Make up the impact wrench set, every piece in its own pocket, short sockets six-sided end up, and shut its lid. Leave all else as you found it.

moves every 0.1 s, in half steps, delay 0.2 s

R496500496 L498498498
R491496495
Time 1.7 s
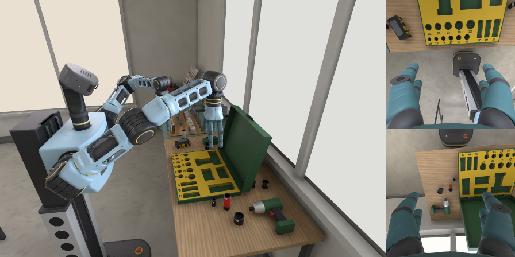C527 R517602433500600500488500599112t519434631i519566631m481566631r481434631e454573398 L459624510500600500511500401112t519566631i519434631m481434631r481566631e399582557

R479490494
R451482490e479448437
R413478486e459422405
R397478484
R403482487
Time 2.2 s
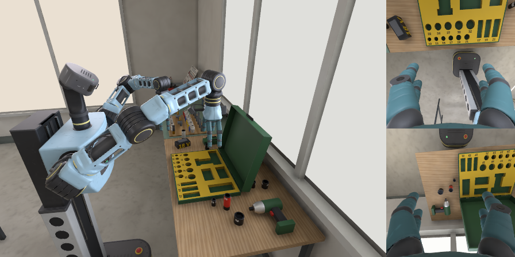C527 R513601433500600499489500599112t519434631i519566631m481566631r481434631e451567390 L459624510500600500511500401112t519566631i519434631m481434631r481566631e399582557

R431488490
R460494495
hold
hold
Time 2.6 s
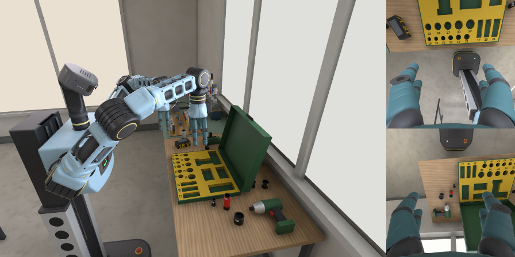C527 R500598431501600500488500599112t519434631i519566631m481566631r481434631e444559380 L458623510500600500511500401112t519566631i519434631m481434631r481566631e399582557

hold
hold
hold
hold
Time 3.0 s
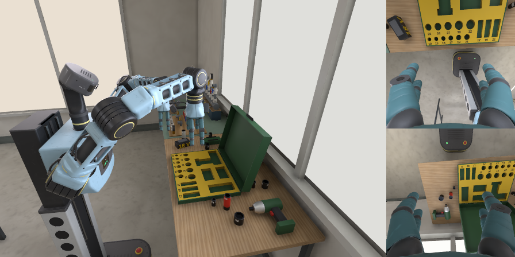C527 R499598431500600500489500599112t519434631i519566631m481566631r481434631e444558380 L459624510500600500511500401112t519566631i519434631m481434631r481566631e399582557

R496500496
R497498494
hold
hold
hold
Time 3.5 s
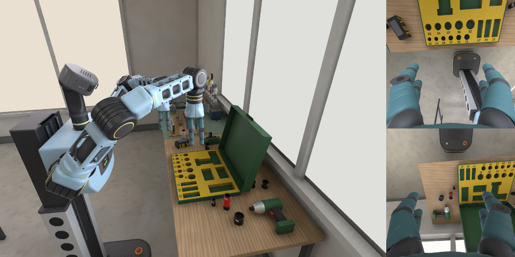C527 R499598431500600500489500599112t519434631i519566631m481566631r481434631e444558379 L459624510500600500511500401112t519566631i519434631m481434631r481566631e399582557

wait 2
R498490498e502492502 L498490498e502490500
R498476498e502476502 L498476498e502476500
R496456498e502458502 L496456498e502456498
R496440498e502448504 L496438498e502442498
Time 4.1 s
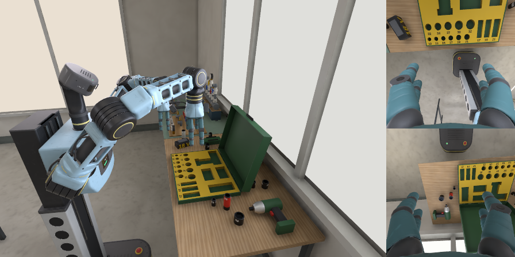C527 R499597431500600500489500599112t519434631i519566631m481566631r481434631e444557379 L459623510500600500511500401112t519566631i519434631m481434631r481566631e399581557

R496428498e501442506 L496428498e502436496
R498428498e501442506 L498426498e502434496
R498434498e502442504 L498432498e502436498
R498438498e502442502 L498436498e502438498
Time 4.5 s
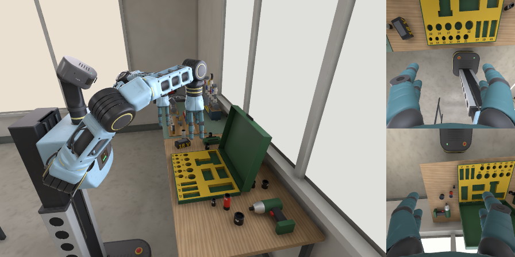C527 R499588431500600500489500599112t519434631i519566631m481566631r481434631e444549380 L458614510500600500511500401112t519566631i519434631m481434631r481566631e399572557

R498440496e502442500 L498440498e502440498
R496440496e502442500 L498440498e502440500
R496442496e502442500 L498442498e502440500
R496448498e502442498 L498448498e502442500
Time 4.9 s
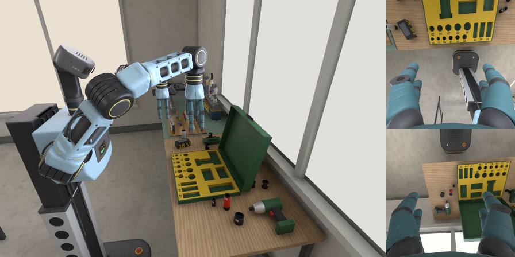C527 R499579431500600500488500599112t519434631i519566631m481566631r481434631e444540380 L459605510500600500511500401112t519566631i519434631m481434631r481566631e399563557

R498464498e502452498 L496462496e502454500
R498480498e502472498
hold
L498496498
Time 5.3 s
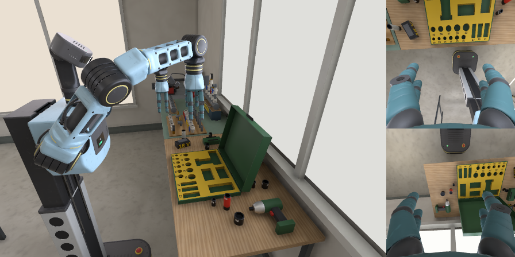C527 R499572431500600500489500599112t519434631i519566631m481566631r481434631e444532379 L459597510500600500511500401112t519566631i519434631m481434631r481566631e399555557

hold
hold
hold
B502500501
B507499505
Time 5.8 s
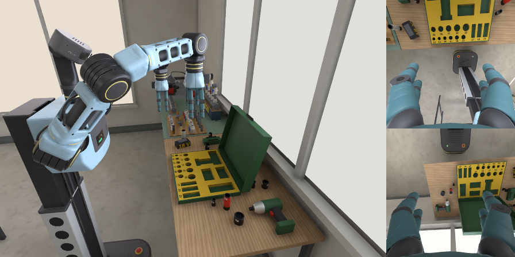C527 R499571431500600500489500599112t519434631i519566631m481566631r481434631e444531379 L459597510500600500511500401112t519566631i519434631m481434631r481566631e399555557

B515498510
B524498516
B532498521
B538497527
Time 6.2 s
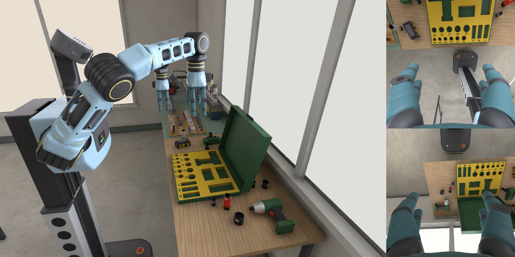C527 R503571434500600500486500599112t519434631i519566631m481566631r481434631e451531381 L461596512500600500514500401112t519566631i519434631m481434631r481566631e402555557

B544496531
B549496534
B554496536
B557496538
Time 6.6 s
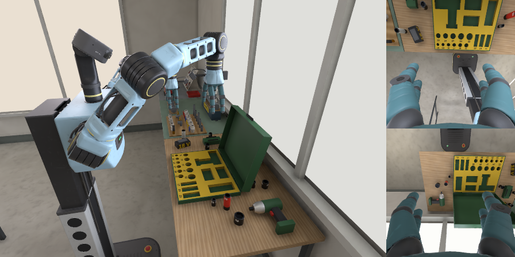C527 R521571446500600500478500597112t519434631i519566631m481566631r481434631e473531389 L473597520500600500522500402112t519566631i519434631m481434631r481566631e409555560

B558496540
B558496540
B557496539
B555496537
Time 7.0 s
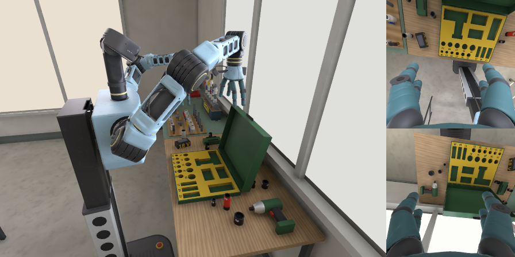C527 R543571463500600500467500594112t519434631i519566631m481566631r481434631e500531401 L486597532500600500533500406112t519566631i519434631m481434631r481566631e418555565

B551497535
B546497532
B540497528
B534497523
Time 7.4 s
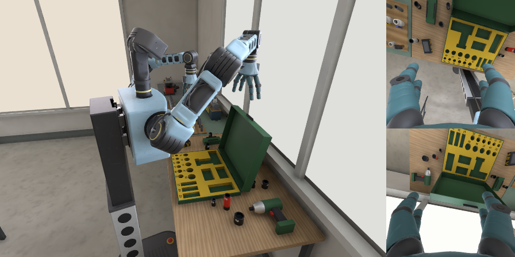C527 R560571482500600500458500591112t519434631i519566631m481566631r481434631e524531415 L497597544500600500542500409112t519566631i519434631m481434631r481566631e426555570

B527497518
B519498513
B510499507
hold
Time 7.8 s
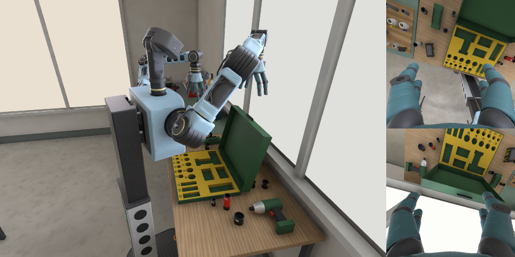C527 R569571492500600500453500588112t519434631i519566631m481566631r481434631e537531424 L503597551500600500547500412112t519566631i519434631m481434631r481566631e430555573

hold
hold
hold
hold
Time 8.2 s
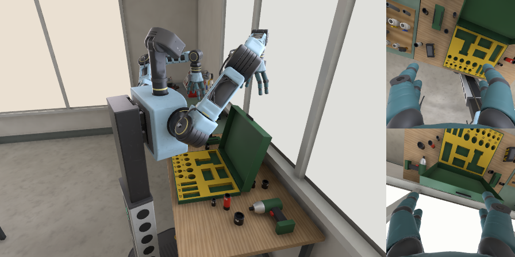C527 R569571493500600500452500588112t519434631i519566631m481566631r481434631e537531424 L502596551500600500547500412112t519566631i519434631m481434631r481566631e430555573

L504500502500504500500t500494500i500506500m500506500r500494500
L503504508502510500500t500488500i500512500m500512500r500488500e506510505
L509526525504528500500t500488500i500512500m500512500r500488500e511524511
L519554548508548501500t500489500i500511500m500511500r500489500e514532516
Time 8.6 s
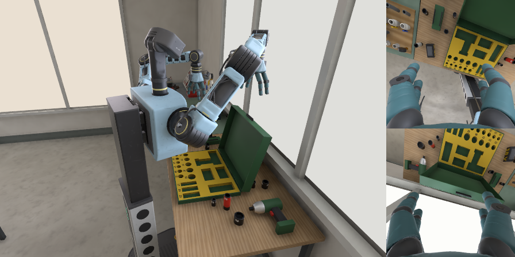C527 R570571493500600500452500588112t519434631i519566631m481566631r481434631e538531425 L503597552500600500546500411105t519560631i519439631m481439631r481561631e430555573

L532586572510568501500t500489500i500511500m500511500r500489500e516538518
L540606589512582501500t500489500i500511500m500511500r500489500e518536516
L543618598514590502500t500490500i500511500m500511500r500489500e522544517
L543624602516594504500t500497500i500505500m500505500r500495500e528544515
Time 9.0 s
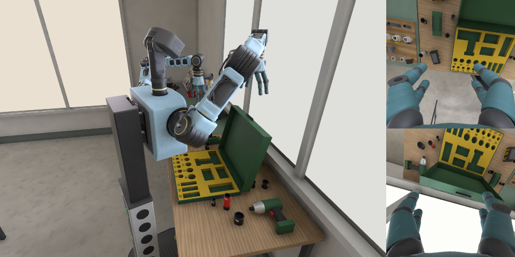C527 R569571493500600500452500588112t519434631i519566631m481566631r481434631e538531425 L507607562499600503519503402076t519545631i519453631m481453631r481547631e433560575

L543624602517596506500t500488499i500519499m500519499r500481499
L543624603517596506500t500497500i500504500m500504500r500496500e539542512
L543626603517596508500t500489499i500517498m500517498r500483498e545542511
L545626604517596510500t500504500i500494500m500494500r500506500
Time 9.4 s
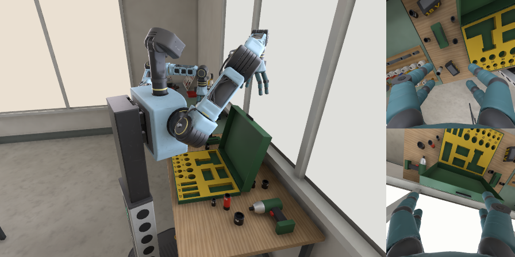C527 R569571493500600500452500588112t519434631i519566631m481566631r481434631e537531424 L514626577500599510470510405053t519535631i519466631m481466631r481534631e438566578

L545626604517596512500
L545626604519596514500
L545626604519596514500e573550498
L545624604518596516500
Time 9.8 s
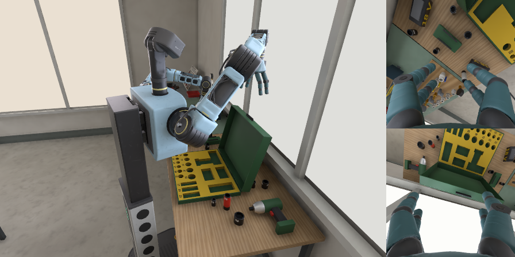C527 R569571493500600500452500588112t519434631i519566631m481566631r481434631e538531424 L521645594500598518428512432060t519538631i519462631m481462631r481538631e446572579

L543624602518594518500
L543624600518592520500
L538616589516582518500
L532606574514570516500
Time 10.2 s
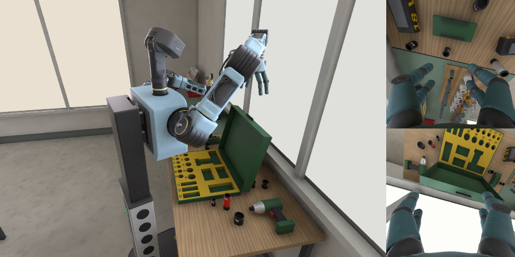C527 R569571493500600500452500588112t519434631i519566631m481566631r481434631e537531424 L527665610500597525403507475062t519539631i519461631m481461631r481539631e459581577

L521588549511548509500
L511572525
L505546509
hold
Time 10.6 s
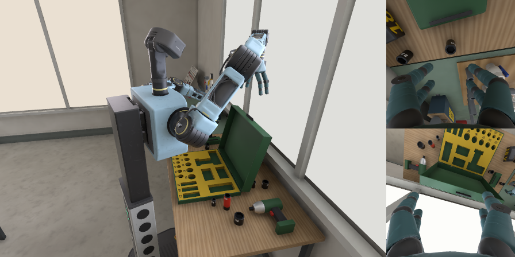C527 R570571493500600500452500588112t519434631i519566631m481566631r481434631e537531424 L531680620501596529400500506062t519539631i519461631m481461631r481539631e469592573

hold
hold
hold
hold
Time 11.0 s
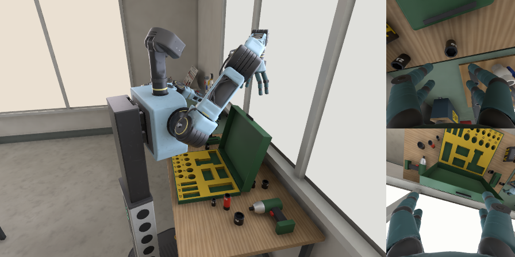C527 R569571493500600500452500588112t519434631i519566631m481566631r481434631e537531424 L532683620502595531400500507062t519539631i519461631m481461631r481539631e470594572

hold
L498496496
L497494494
hold
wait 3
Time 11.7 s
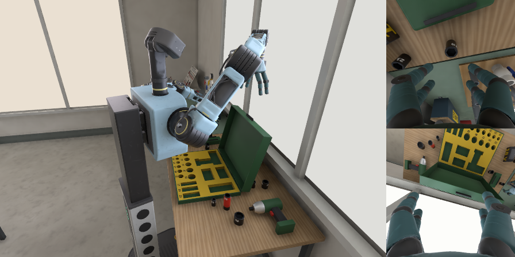C527 R569571493500600500452500588112t519434631i519566631m481566631r481434631e537531424 L532683620502595531400500507062t519539631i519461631m481461631r481539631e470594572

L497514492t500489500i500510500m500510500r500490500
L496530485t500488500i500512500m500512500r500488500
L494546483t500488500i500512500m500512500r500488500
L494552483t500488500i500512500m500512500r500488500
L496548485t500488500i500513500m500513500r500487500
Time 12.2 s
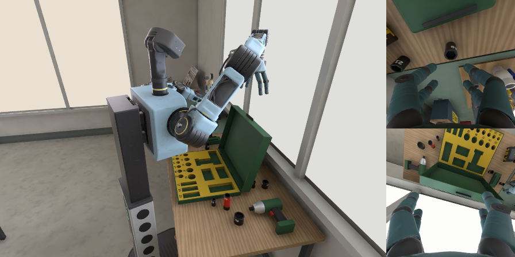C527 R569571493500600500452500588112t519434631i519566631m481566631r481434631e537531424 L531686619502595531400500507041t519528631i519470632m481470632r481530631e470596572

L497538490t500489500i500513500m500513500r500487500
L497522494t500496499i500507498m500507498r500493498
Lt500492496i500514494m500512495r500488495
Lt500487494i500523490m500517492r500483492
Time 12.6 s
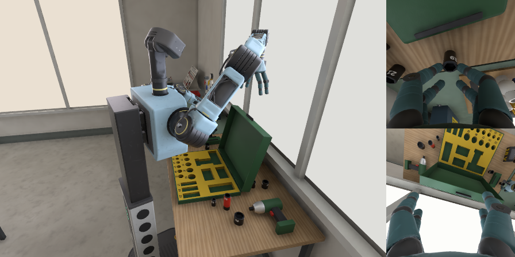C527 R569571493500600500452500588112t519434631i519566631m481566631r481434631e537531424 L531693617502595531400500507024t519519632i519478632m481484631r481516631e472600570

L498502498t500486494i500524490m500516492r500484492
Lm500510495r500490495
hold
hold
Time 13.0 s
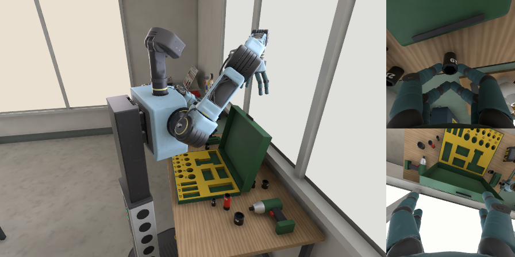C527 R569571493500600500452500588112t519434631i519566631m481566631r481434631e537531424 L531693617503595531400500507022t519518630i519480631m481494626r481506626e472600569

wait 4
L498472498e499476506
L498444498
L498410498t500489496i500520492m500504498r500496498
L495394489500498500500t500488496i500522491m500506497r500494497
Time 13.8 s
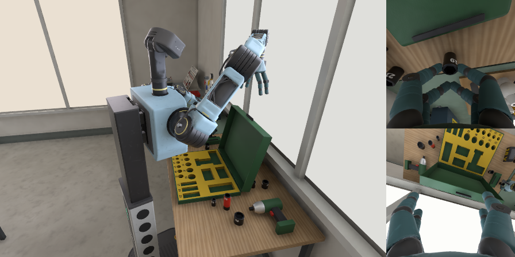C527 R569571493500600500452500588112t519434631i519566631m481566631r481434631e538531424 L531692617503595531400500508022t519518630i519480631m481494626r481506626e472598570

L484398468498490500500t500487495i500524490m500507496
L471416440496482500500
L452442406494470499500r500493497
L440464376494460499500e437472521
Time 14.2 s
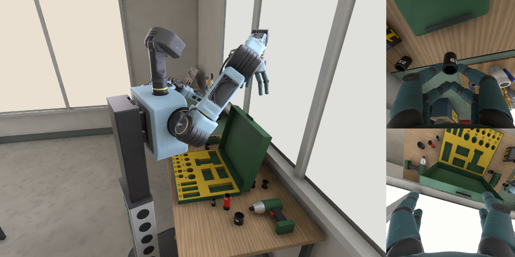C527 R569571493500600500452500588112t519434631i519566631m481566631r481434631e538531424 L530678616502595531400501505022t519518630i519480631m481494626r481506626e464587575

L428480357494454499500
L425490346494450499500
L421494342494448499500
L422498340494448501500
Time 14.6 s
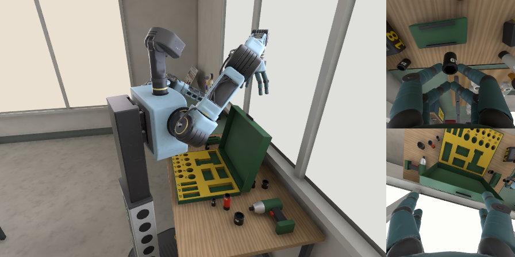C527 R569571493500600500452500588112t519434631i519566631m481566631r481434631e538531424 L521673598497596528401502486022t519518630i519480631m481494626r481506626e454583578

L422498340494448501500e481500504
L422500340496448502500e494502501
L421500342496448502500e502502500
L419500342498448504500
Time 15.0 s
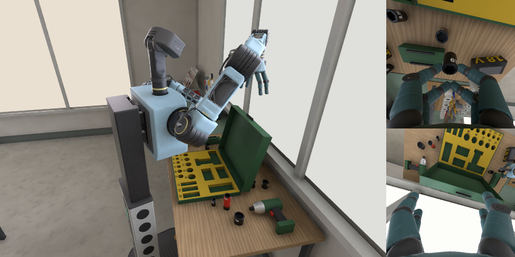C527 R569571493500600500452500588112t519434631i519566631m481566631r481434631e538531424 L510673574491597524408502460022t519518630i519480631m481494626r481506626e449583579

L419500342498448504500
L419500342500448504500
L420502340500448504500
L420502340500448504500e560530485
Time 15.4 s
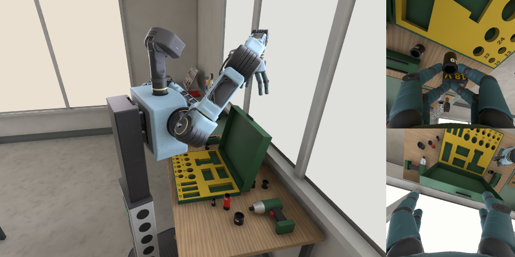C527 R569571493500600500452500588112t519434631i519566631m481566631r481434631e538531425 L498673551485597520422501437022t519518630i519480631m481494626r481506626e452585579

L420502340501448506500e577534477
L421502342501448506500
L423506346503450506500
L428512355503452506500
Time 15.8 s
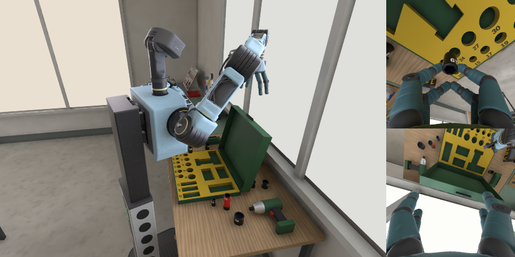C527 R569571493500600500452500588112t519434631i519566631m481566631r481434631e537531425 L486674527478596516442500419022t519518630i519480631m481494626r481506626e462590576

L441522385504462504500
L457532417502472504500
L475546451
L487556474
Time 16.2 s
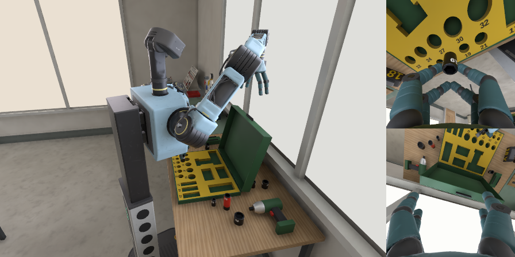C527 R570571493500600500452500588112t519434631i519566631m481566631r481434631e538531425 L476676507472595513462501407022t519518630i519480631m481494626r481506626e474600569

L493546489
hold
hold
hold
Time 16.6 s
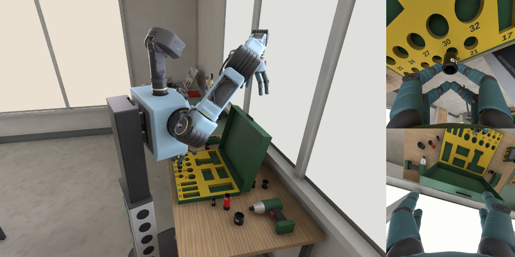C527 R570571493500600500452500588112t519434631i519566631m481566631r481434631e538531425 L474684503470595511467501406022t519518630i519480631m481494626r481506626e475605566

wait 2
L500500500500500498500
hold
L498502498
L496506496
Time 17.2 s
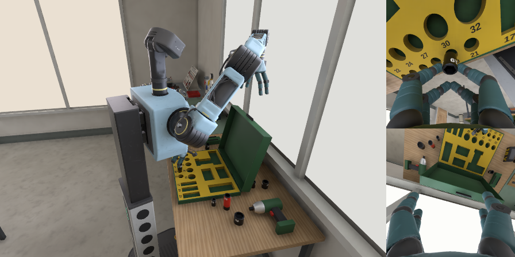C527 R570571493500600500452500588112t519434631i519566631m481566631r481434631e538531425 L473685502471595511467500406022t519518630i519480631m481494626r481506626e475606566

L497508494502500500500
L497510494
L498512496
L498512496
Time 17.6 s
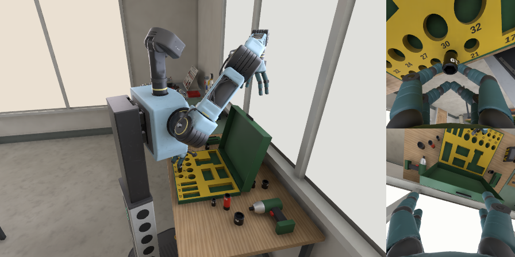C527 R569571493500600500452500588112t519434631i519566631m481566631r481434631e538531425 L473686502471595511467501406022t519518630i519480631m481494626r481506626e475607565

L498512498
L498512498e504500496
L498512500
L498512500
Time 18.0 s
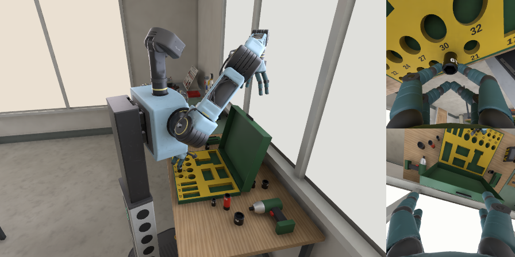C527 R570571493500600500452500588112t519434631i519566631m481566631r481434631e538531425 L473688502471595512467501406022t519518630i519480631m481494626r481506626e475608565

L498512498
L500512498
L500512498
L500512500
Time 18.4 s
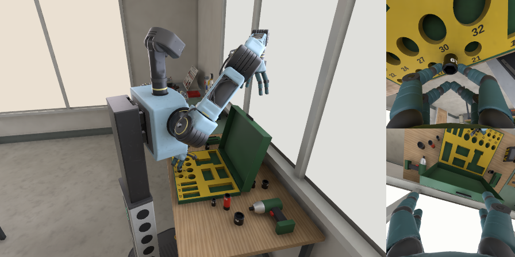C527 R570571493500600500452500588112t519434631i519566631m481566631r481434631e538531424 L473690502470595512467501406022t519518630i519480631m481494626r481506626e476608564

hold
L498504498
hold
hold
